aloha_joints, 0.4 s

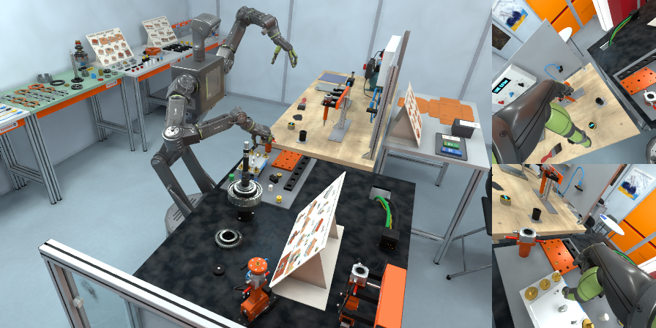R joints 47 62 -48 121 68 -54 19, 456 -171 1001, 5 21 -98, 81 56 16, 34, tips 15 13 124, 15 81 126, 6 44 74, -10 40 66, -21 39 60. L joints -8 136 41 114 114 -66 51, 409 214 1283, 0 0 -100, -100 0 0, 96, tips 15 12 123, 21 -106 124, 4 -106 125, -13 -107 122, -28 -104 102. Torso joints 467. Base. Camera 940 -1587 1834, -31 78 -54, 92 39 3
[-0.146, 2.374, 0.715, 1.992, 1.991, -1.155, 0.898, 1.00, 0.015, 0.012, 0.123, 0.021, -0.106, 0.124, 0.004, -0.106, 0.125, -0.013, -0.107, 0.122, -0.028, -0.104, 0.102, 0.813, 1.075, -0.844, 2.105, 1.192, -0.950, 0.334, 0.35, 0.015, 0.013, 0.124, 0.015, 0.081, 0.126, 0.006, 0.044, 0.074, -0.010, 0.040, 0.066, -0.021, 0.039, 0.060, 0.467, 0.000, 0.000, 0.000]

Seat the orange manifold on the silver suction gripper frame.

[-0.145, 2.373, 0.714, 1.996, 1.988, -1.152, 0.900, 1.00, 0.015, 0.012, 0.123, 0.021, -0.106, 0.124, 0.004, -0.106, 0.125, -0.013, -0.107, 0.122, -0.028, -0.104, 0.102, 1.130, 1.031, -1.156, 2.045, 1.141, -0.993, 0.689, 0.35, 0.015, 0.013, 0.124, 0.015, 0.081, 0.126, 0.006, 0.044, 0.074, -0.010, 0.040, 0.066, -0.021, 0.039, 0.060, 0.468, 0.000, 0.000, 0.000]
